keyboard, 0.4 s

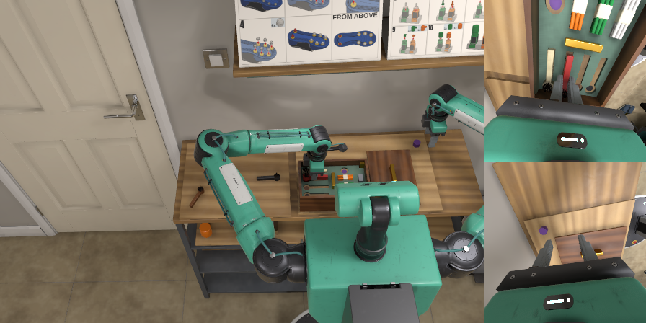R 555 1481 1163, 0 100 0, -3 0 -100, 53. L 127 1531 1058, -5 100 0, -3 0 -100, 11. Base. Camera 1637, -7 80 59, 100 9 0

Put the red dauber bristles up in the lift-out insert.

L> d3 f8 x11
